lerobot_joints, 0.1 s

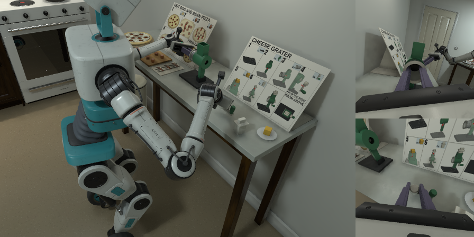R joints 33 48 -30 122 -125 65 20, 536 -148 60, 62 48 -62, 52 -84 -13, 30. L joints 35 34 -10 74 123 -80 124, 557 176 136, 20 -98 0, -93 -19 32, 27. Torso joints 308. Base. Camera -81 -984 737, 34 72 -61, 92 -39 5
{"right_j1.pos": 32.6, "right_j2.pos": 47.9, "right_j3.pos": -29.9, "right_j4.pos": 121.8, "right_j5.pos": -125.2, "right_j6.pos": 64.8, "right_j7.pos": 20.4, "right_grip.pos": 24, "left_j1.pos": 34.5, "left_j2.pos": 34.3, "left_j3.pos": -10.4, "left_j4.pos": 73.8, "left_j5.pos": 122.7, "left_j6.pos": -79.7, "left_j7.pos": 124.4, "left_grip.pos": 21, "t1.pos": 308.4, "forward.pos": 0.0, "left.pos": 0.0, "turn_left.pos": 0.0}

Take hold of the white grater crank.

{"right_j1.pos": 33.4, "right_j2.pos": 44.3, "right_j3.pos": -28.3, "right_j4.pos": 119.4, "right_j5.pos": -122.1, "right_j6.pos": 63.8, "right_j7.pos": 24.2, "right_grip.pos": 18, "left_j1.pos": 35.0, "left_j2.pos": 33.8, "left_j3.pos": -12.4, "left_j4.pos": 74.5, "left_j5.pos": 123.0, "left_j6.pos": -77.5, "left_j7.pos": 133.5, "left_grip.pos": 26, "t1.pos": 308.4, "forward.pos": 0.0, "left.pos": 0.0, "turn_left.pos": 0.0}
